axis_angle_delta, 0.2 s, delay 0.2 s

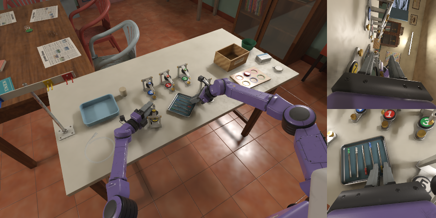R 747 -240 22, 52 39 -76, 60 -80 0, 15. L 761 18 75, 50 -87 2, -1 1 100, 42. Camera 166 177 786, 60 -23 -77, -41 -91 -4

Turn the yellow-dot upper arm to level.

right position: 0.0 0.0 -0.1; rotation: -0.68 0.74 -0.05 0.5; gripper: 0.0
left position: 0.1 -0.1 0.0; rotation: 0.56 0.09 0.82 0.1
